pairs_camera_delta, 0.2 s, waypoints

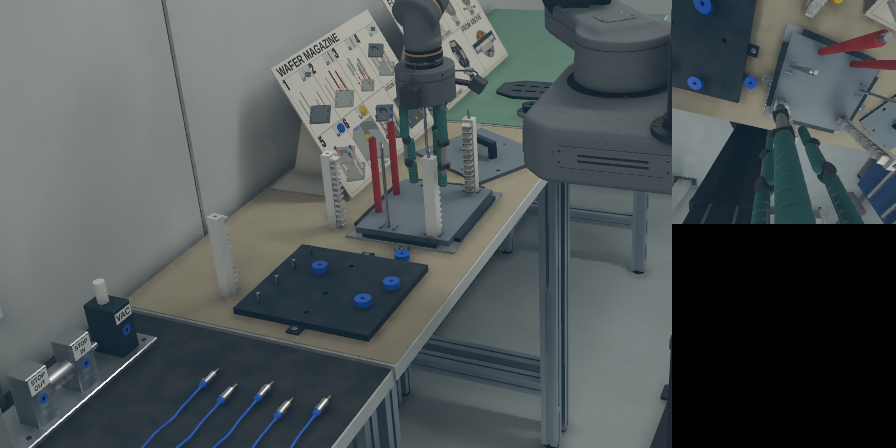R 167 -89 1742, 10 89 44, -52 -33 79, 46. Base. Camera 841, -10 -89 -45

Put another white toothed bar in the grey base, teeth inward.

position x=-2 y=-9 z=-5 | base forward=+0 left=+0 turn_left=+0.0
